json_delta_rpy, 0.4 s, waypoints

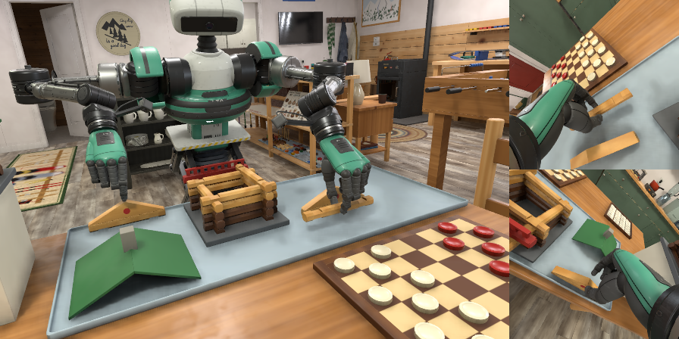R 481 -334 81, 0 1 -100, 100 0 0, 14, tips 15 27 124, 15 67 126, 6 44 74, -10 40 66, -21 39 60. L 722 59 50, 0 0 -100, -100 0 0, 6, tips 15 -31 124, 16 -60 125, 6 -44 69, -10 -40 61, -21 -39 56. Base. Camera 1216 -326 340, -88 36 -32, 40 91 -6

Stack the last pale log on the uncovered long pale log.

{"right": {"position": {"x": 0.0, "y": -0.2, "z": 0.7}, "rotation": {"roll": 0.0, "pitch": -0.1, "yaw": 0.0}, "thumb": {"thumb_x": 0.1, "thumb_y": -0.2, "thumb_z": 0.0}, "index": {"index_x": -0.2, "index_y": -0.3, "index_z": 0.0}, "middle": {"middle_x": -0.1, "middle_y": 0.5, "middle_z": 0.5}, "ring": {"ring_x": 0.0, "ring_y": 0.1, "ring_z": 0.0}, "little": {"little_x": 0.3, "little_y": -0.1, "little_z": 0.1}}, "left": {"position": {"x": -26.3, "y": -40.3, "z": 74.3}, "rotation": {"roll": 0.0, "pitch": -0.1, "yaw": -15.7}, "grip": 0.00, "thumb": {"thumb_x": 1.0, "thumb_y": -8.9, "thumb_z": -2.5}, "index": {"index_x": 1.4, "index_y": 9.4, "index_z": -2.9}, "middle": {"middle_x": 0.0, "middle_y": 0.0, "middle_z": -3.9}, "ring": {"ring_x": 0.1, "ring_y": -0.9, "ring_z": -3.9}, "little": {"little_x": 0.2, "little_y": 0.0, "little_z": -2.9}}, "base": {"forward": 0.2, "left": -0.1, "turn_left": 0.0}}
